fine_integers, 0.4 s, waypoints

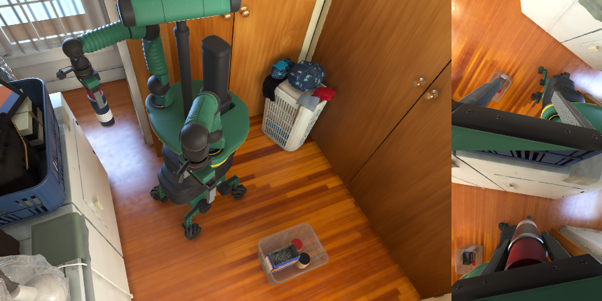R 368 -193 1146, 0 0 -100, 0 -100 0, 63. L 340 450 1241, 0 0 -100, 0 -100 0, 110. Base. Camera 600 801 2078, -42 -39 -82, -73 68 5
36831,-19264,114647,31389,-7,36,6280,33952,44994,124084,-31414,-5,18,11000,0,0,0

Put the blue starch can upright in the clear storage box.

36786,-19280,114772,31399,-7,39,5309,33903,44973,124119,-31407,-1,11,11000,509,1891,1503
